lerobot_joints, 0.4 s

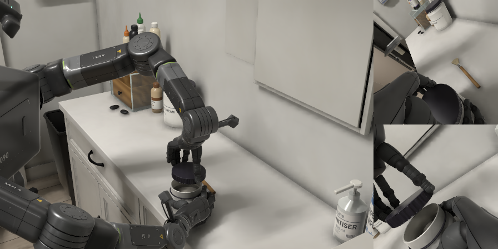R joints 79 6 -115 61 44 32 112, 502 198 48, -46 86 -20, 87 49 10, 96, tips 12 -13 122, 22 101 126, 4 99 126, -12 97 122, -28 104 102. L joints 116 20 -121 78 -70 107 -2, 507 204 131, 1 0 -100, 61 -79 0, 89, tips 16 4 125, 21 -101 126, 3 -100 126, -13 -98 122, -28 -96 107. Torso joints 193. Camera 780 -892 811, -22 87 -43, 97 24 -1
{"right_j1.pos": 79.4, "right_j2.pos": 5.6, "right_j3.pos": -114.6, "right_j4.pos": 60.7, "right_j5.pos": 44.5, "right_j6.pos": 32.1, "right_j7.pos": 111.9, "right_grip.pos": 100, "right_thumb_x.pos": 12.3, "right_thumb_y.pos": -12.8, "right_thumb_z.pos": 122.3, "right_index_x.pos": 22.4, "right_index_y.pos": 100.5, "right_index_z.pos": 125.9, "right_middle_x.pos": 3.7, "right_middle_y.pos": 98.7, "right_middle_z.pos": 125.6, "right_ring_x.pos": -12.3, "right_ring_y.pos": 97.2, "right_ring_z.pos": 121.6, "right_little_x.pos": -28.4, "right_little_y.pos": 104.4, "right_little_z.pos": 101.6, "left_j1.pos": 115.6, "left_j2.pos": 19.9, "left_j3.pos": -120.7, "left_j4.pos": 78.0, "left_j5.pos": -69.9, "left_j6.pos": 107.1, "left_j7.pos": -2.3, "left_grip.pos": 93, "left_thumb_x.pos": 15.9, "left_thumb_y.pos": 3.9, "left_thumb_z.pos": 125.4, "left_index_x.pos": 21.2, "left_index_y.pos": -101.1, "left_index_z.pos": 125.6, "left_middle_x.pos": 2.8, "left_middle_y.pos": -99.6, "left_middle_z.pos": 126.0, "left_ring_x.pos": -12.8, "left_ring_y.pos": -97.6, "left_ring_z.pos": 121.6, "left_little_x.pos": -27.7, "left_little_y.pos": -95.8, "left_little_z.pos": 106.7, "t1.pos": 193.0}

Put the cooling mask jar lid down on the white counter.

{"right_j1.pos": 78.9, "right_j2.pos": 5.5, "right_j3.pos": -114.4, "right_j4.pos": 60.1, "right_j5.pos": 44.3, "right_j6.pos": 32.8, "right_j7.pos": 111.5, "right_grip.pos": 86, "right_thumb_x.pos": 10.7, "right_thumb_y.pos": 44.3, "right_thumb_z.pos": 121.3, "right_index_x.pos": 20.2, "right_index_y.pos": 73.8, "right_index_z.pos": 128.8, "right_middle_x.pos": 5.2, "right_middle_y.pos": 82.8, "right_middle_z.pos": 125.6, "right_ring_x.pos": -12.7, "right_ring_y.pos": 95.8, "right_ring_z.pos": 121.9, "right_little_x.pos": -28.4, "right_little_y.pos": 104.4, "right_little_z.pos": 101.6, "left_j1.pos": 115.5, "left_j2.pos": 18.3, "left_j3.pos": -122.5, "left_j4.pos": 73.1, "left_j5.pos": -79.1, "left_j6.pos": 104.8, "left_j7.pos": -21.7, "left_grip.pos": 77, "left_thumb_x.pos": 18.4, "left_thumb_y.pos": -52.2, "left_thumb_z.pos": 120.4, "left_index_x.pos": 19.1, "left_index_y.pos": -70.3, "left_index_z.pos": 128.6, "left_middle_x.pos": 4.5, "left_middle_y.pos": -84.4, "left_middle_z.pos": 125.0, "left_ring_x.pos": -12.8, "left_ring_y.pos": -97.4, "left_ring_z.pos": 121.7, "left_little_x.pos": -28.1, "left_little_y.pos": -97.4, "left_little_z.pos": 105.8, "t1.pos": 192.8}
